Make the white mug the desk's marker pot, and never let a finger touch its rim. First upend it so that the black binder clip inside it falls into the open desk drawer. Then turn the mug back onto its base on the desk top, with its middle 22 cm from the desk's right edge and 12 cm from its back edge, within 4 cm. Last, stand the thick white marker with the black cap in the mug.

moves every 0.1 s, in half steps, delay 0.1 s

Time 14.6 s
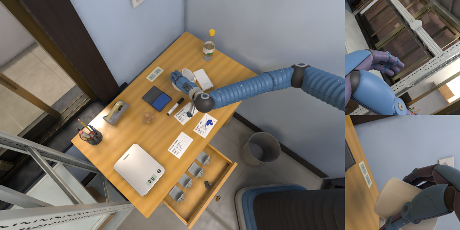C567 R503726396504572569420461545079t515495645i523591643m506587643r490585638e640700382 L495663191458483589591496541116t515527639i523389642m506389642r489389637e631745120

R492504607508500463500t500533503r500493499e473460519
R492508604508498463500e470466513
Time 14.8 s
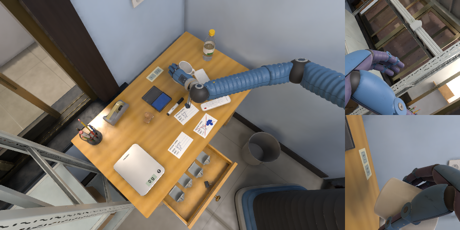C567 R503726406512570571416469544079t515495645i523591643m506587643r490585638e639698383 L495663191458483589591496542116t515527639i523389642m506389642r489389637e631745120

R492512604507498465500e468474506
R493520605507500468500e463482499
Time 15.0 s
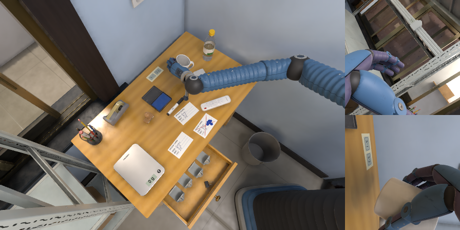C567 R502728420523564573411483543080t514494645i523591643m506587643r489585638e634692385 L495663191458483589591496542116t515527639i523389642m506389642r489389637e631745120

R494532601506500472500e462490494
R493540595507498475500
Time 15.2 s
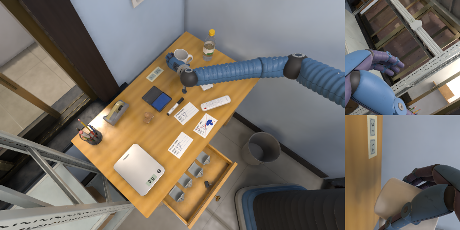C567 R502732432531559574410492543080t514494645i523591643m506587643r489585638e630691385 L495663191458483589591496542116t515527639i523389642m506389642r489389637e631745120

R495554589505498476500
R496562578504498481500
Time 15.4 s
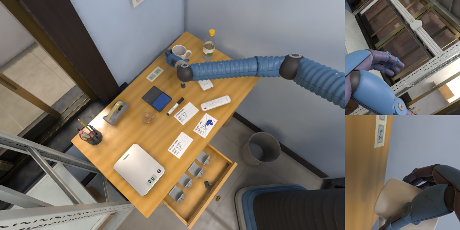C567 R501736440535556575410498543080t514494645i523591643m506587643r489585638e628690384 L495663191458483589591496542116t515527639i523389642m506389642r489389637e631745120

R497558553502498487500
R498544529502498494500
